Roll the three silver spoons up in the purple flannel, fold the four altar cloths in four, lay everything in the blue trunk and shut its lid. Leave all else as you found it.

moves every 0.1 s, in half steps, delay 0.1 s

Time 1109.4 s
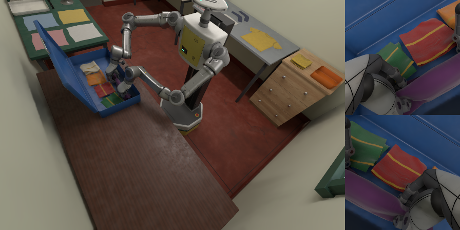C557 R416742476525597503421522443012t516537634i525565635m507566635r489543572e435676578 L439742445511597523579477557011t517461633i526434635m507434635r489457572e535702411

Rt500497499i500502500m500502499 Lt499505500i500498500m500498500
Rt499495500i500504500m500504500 Lt499504500i500497500m500497500
Rm500503501 Li500498500m500498500
R503496500499500502500t499494501i500505500m500504501 L503496500499500502500t499505500i500496500m500496500
Rt499496501 Lt500503500i500498500m500498500
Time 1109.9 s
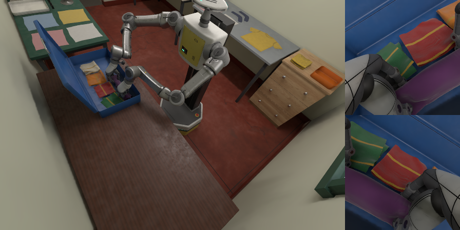C557 R416742476525597503421522443021t516532634i525570635m507570635r489543572e435676578 L438742445511597523579478557021t516468634i526431635m507430635r489457572e535702411

Rt499494500i500505500m500505500 L503496500499500502500t499505500i500495500m500495500
R503496500t500498500i500502500m500502500 Lt500502500i500498500m500498500
R503496500499500502500t499496500i500504500m500504500 Lt499505500i500495500m500495500
Rt500498500i500502500m500502500e498494499 L503496500499500502500t500502500i500498500m500498500
R502496501t499495500i500505500m500505500 Lt499505500i500495500m500495500
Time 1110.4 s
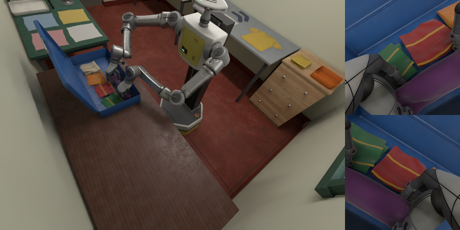C557 R416741476524597502421521443033t514526634i525576635m507576635r489543572e435675578 L438742445510597522579479557033t515474634i526425635m507424635r489457572e535702411

R502492501t500498500i500502500m500502500 L503494500t500502500i500498500m500498500
R503492500t499496500i500504500m500504500 L503492500t499505500i500495500m500496500
R503488500t500498500i500502500m500502500 L503486500t500502500i500498500m500498500
R503484500t499495500i500505500m500505500 L503484500t499505500i500496500m500495500
R503480500t500498500i500501500m500501500 L502480501t500502500i500499500m500498500
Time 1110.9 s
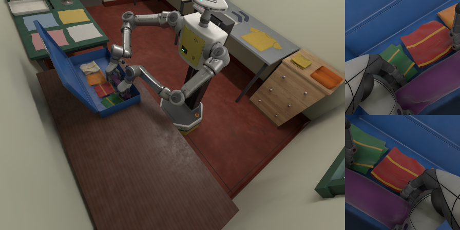C557 R416740476524597502421521443043t514521634i525580635m507581635r489543572e435673579 L438740445510597522579479557043t514479634i526420635m507420635r489457572e535701411

R502476497t499496500i500504500m500504500 L500476500t499505500i500496500m500496500
R501474498t500499500i500501500m500501500 L501474498t500502500i500498500m500499500
R501472498t499496500i500504500m500504500 L501474498t499504500i500496500m500496500
R501472498 L501472498i500497500e491482493
R500470500 L500468500
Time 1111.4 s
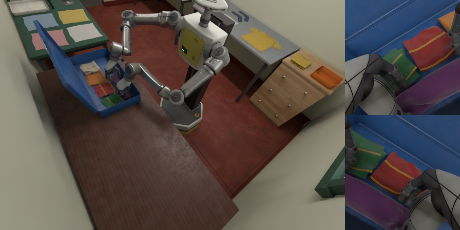C557 R416734476524597502421521443052t513517634i525585635m507585635r489543572e434670579 L438734445510597522579479557053t513484634i526415635m507415635r489457572e533698410

R500466500499500502500 L500466497499500502500
R500462497498500503500 L500462497498500503500
R500458497496500505500 L500460497496500505500
R497456498496500505500 L498456499496500505500
R496452499497500508500 L496452499495500506500
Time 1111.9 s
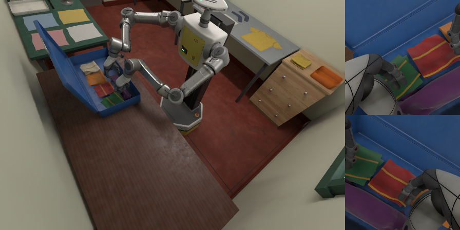C557 R415725475521598500420518442055t513515634i525586635m507587635r489543572e434666580 L437725444507598520580483558055t513485634i526414635m507413635r489457572e531694408

R497450498497500508500 L496450499495500506500
R497454498495500506500 L497454498497500508500
R500472500 L500472497
hold
R503498500
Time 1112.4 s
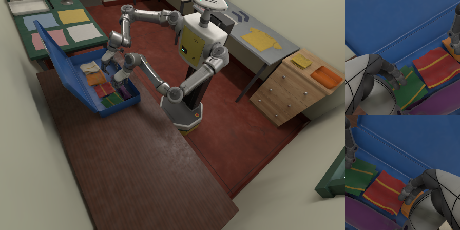C557 R413715475517598497419512442055t513515634i525586635m507587635r489543572e434663581 L436715443502599517580488558055t513485634i526414635m507413635r489457572e530691408

hold
hold
R494472498495500509500 L519476489496500505500
R484448495489500517500e501484508 L533456478491502511500
R479436494488500521500e501482511 L540448468490502515500
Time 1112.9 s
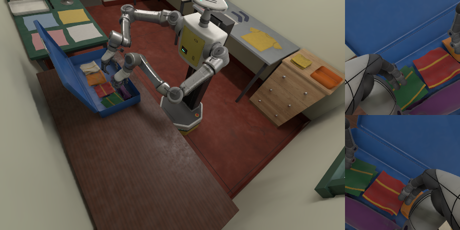C557 R411712475513599495419508442055t513515634i525586635m507587635r489543572e434661582 L437713442500599515581491558055t513485634i526414635m507413635r489457572e532690405

R479440494488500521500e501484511 L540450465492502514500
R478442493490500520500 L539456467494502513500
R477442494488500519500 L539458467494502513500e537492460
R477442494488500519500 L540462465493502515500
R478442493491500518500 L540464463493504515500
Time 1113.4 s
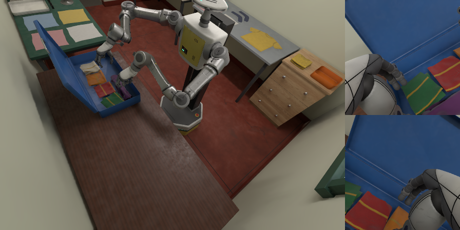C557 R404697473496599484420487442055t513515634i525586635m507587635r489543572e434657585 L447701433487599508582506557055t513485634i526414635m507413635r489457572e542689394

R477442490492500517500 L540470463494504513500
R476442489492500517500t500501500i500499500m500499500 L539476460496504515500
R474444487490502515500 L538480458495504516500
R477442487492502514500t500502500 L539484457496506515500i500499500
R477444487493500515500t500504500i500499500m500499500 L542484457496506515500
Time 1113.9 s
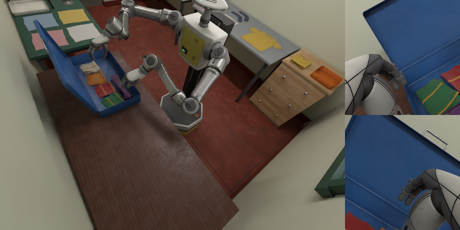C557 R397682469482595477422471444054t513516634i525586635m507586635r489543572e434654584 L456694423473596504582521553055t513485634i526414635m507413635r489457572e557691386

R476444486493500515500t501508499i500497500m500497500r500500497 L542486454498508516500e576508468
R476444486494502513500t500502500r500500499 L542486454498508519500e582508470
R473444486494502513500t500503500 L542488454499510517500t500501500m500499500
R473444486493502512500t500499500r500500502e493486479 L543488452499510517500
R473446486493502512500t500502500i500499500m500499500r500500501 L544490451499512517500
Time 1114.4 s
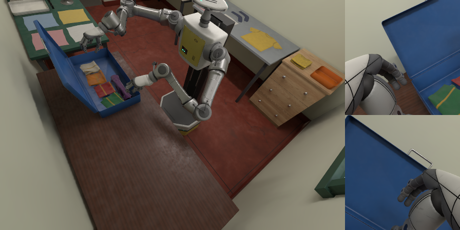C557 R389668466470591472426459446045t514521634i525583635m507583635r489543570e432651580 L465691411460591505582534546056t513486634i526413635m507413635r489457572e578693378

R474444485494500513500t500506499i500496500m500497500r500500499 L544492451500514520500
R472446483494500513500t500501500i500497500r500501500 L544492451501514521500
R472446483496502512500t500501500i500499500m500499500r500500501 L544492448502514520500
R472446483496502512500t500505500i500498500m500497500r500500499 L545494446502516520500t500501500i500499500m500499500
R471446482497502510500t500500501r500499500 L545496446502516520500
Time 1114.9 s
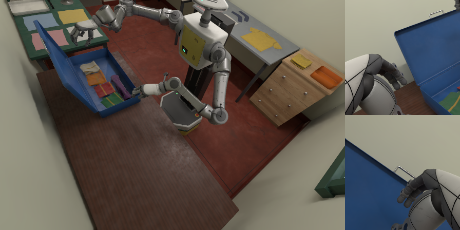C557 R380654461461586468430449449040t514524634i525580635m507580635r489544571e431648575 L476688397445583511580548536057t513486634i526413635m507412635r489457572e605693376

R471448482495502509500t500502500i500498500m500498500r500500499 L546498447502518520500
R469448481495502509500t500498500r500500501 L545498446502518520500
R471450482497502508500i500499500m500499500e495484468 L544498448502516520500
R483468489498502506500e497488475 L529498467502510514500
R496488499e499496492
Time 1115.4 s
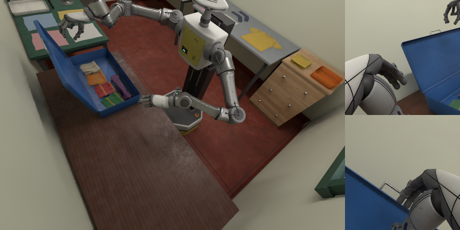C557 R372641456454582467433443452036t514525634i525577635m507577635r489543571e430644567 L486688384435573521575561525059t512487634i526412635m507411635r489457572e625686377

Re499504494
R499498504
hold
hold
hold
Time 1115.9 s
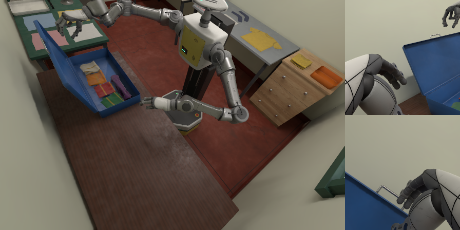C557 R372640456453582466434442452036t514525634i525577635m507577635r489543571e430645567 L487688383434572522575562525059t512487634i526412635m507411635r489457572e625686377

L502500504
R502500504
hold
hold
hold
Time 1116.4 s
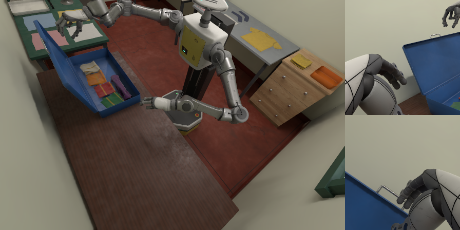C557 R372640456453582466434442452036t514525634i525577635m507577635r489543571e430645568 L487688384434572522575562525059t512487634i526412635m507411635r489457572e625686377

R487490490501500498500
R470480479502500497500t500505500i500498500m500498500r500500499
R464478472504500495500t500501500i500499500m500499500r500500501
R465480473t501503500i500496500m500496500r500500501
R470482476502500497500t500502500i500499500m500499500r500501500
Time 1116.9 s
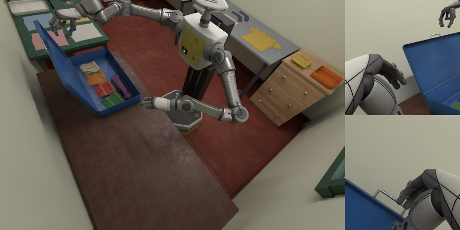C557 R365637451456584468432446451032t515527634i525575635m507575635r489543572e429642559 L487688383434572522575561525059t512487634i526412635m507411635r489457572e625686377

R470486479t500507498i500497499m500497499r500500497
R472490481501502498500t500501500i500498500m500498500r500500499
R474496482501502498500t500501500i500499500m500499500
R475498483502500497500t500503500i500498500m500498500r500500499
R477498484t500500501i500499500m500499500r500500501e503488464
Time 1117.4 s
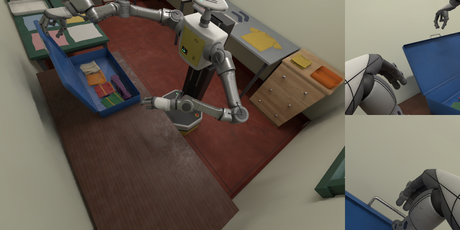C557 R357636445458586470430449450025t515531634i525572635m507572635r489544570e429639549 L487688383434572522575561525059t512487634i526412635m507411635r489457572e625686377

R478498485501500498500t500501500
R480498487t500504499i500497500m500497500r500500499
R481500488501500498500t500499500i500501500m500501500r500500501
R483502486501500498500t500503500i500499500m500499500r500500499
R484502488t500498501m500500501r500500501
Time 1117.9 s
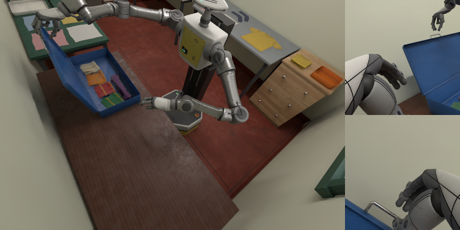C557 R352636441460587471429451449022t516532634i525571635m507571635r489543571e430637541 L487688383434572522575561525059t512487634i526412635m507411635r489457572e625686377

R487502490501502498500t500502500m500499500
R492502497t500498500r500500501
R497500500500500500500
R500498503
hold
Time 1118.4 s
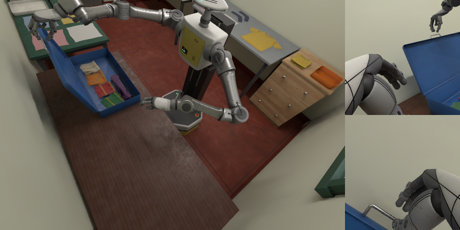C557 R349637439461588472429452449022t515532634i525570635m507570635r489543571e431637537 L487688383434572522575562525059t512487634i526412635m507411635r489457572e625686377

R503498502
R502502501
R499506502
R497510500i500501500m500501500
R496510499t500502500i501500500m500500501
R496510499t500506499i500498500m500498500r500500498
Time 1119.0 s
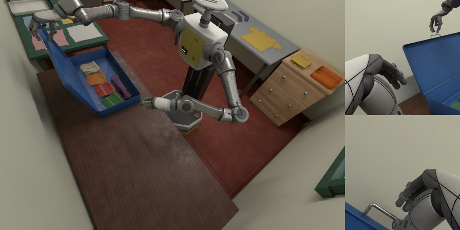C557 R349638438461588472429452449022t515531634i525570635m507570635r489543571e431638537 L487688383434572522575561525059t512487634i526412635m507411635r489457572e625686377

R497508500t500501500i500501500m501500500r499500500
R497508500t500498500i500500501m501500500r500500501
R497508500m500501500r500500501
R497508500i500499500
R498508499499500502500
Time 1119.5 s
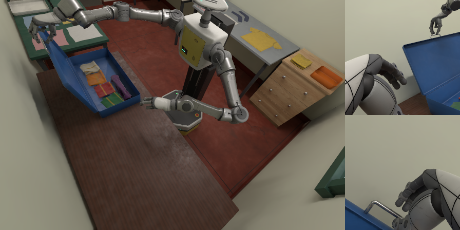C557 R347641438461588472429452449022t516532634i526570636m507570635r489543571e431639536 L487688383434572522575562525059t512487634i526412635m507411635r489457572e625686377

R500504500
hold
hold
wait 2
R500500503t500501500i500499500m500498500
R499502502t500503500i500498500r500500499
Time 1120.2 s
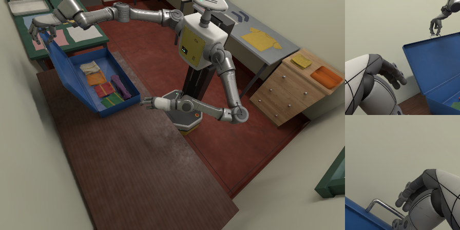C557 R347642437460587472429451449021t516532634i526569635m507570635r489543571e431640535 L487688383434572522575562525059t512487634i526412635m507411635r489457572e625686377

R500504500t500499500i500499500m500500501r501500500
R500504500t500501500i500498500m500498500r500500501
R499504502498500499500t500502499m500498499r500500499
R499504502t500499501i500499500m500499500r499500500
R500502503t500501501i500499500m500498500
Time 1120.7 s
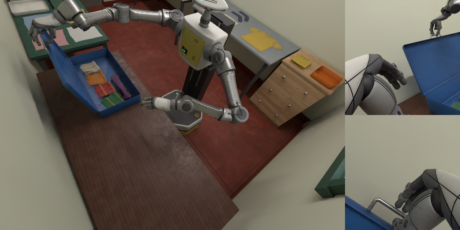C557 R346644436461587471429451449017t516534634i525567635m507567635r489543571e431640535 L487688383434572522575562525059t512487634i526412635m507411635r489457572e625686377

Rt500501500i500499500m500499500
Rt500501500
Rt500502500r501500500
R500500503t500505499i500498499m500498499r501500499
Rt500501500i500499500m500500501r501500500
Ri500500501
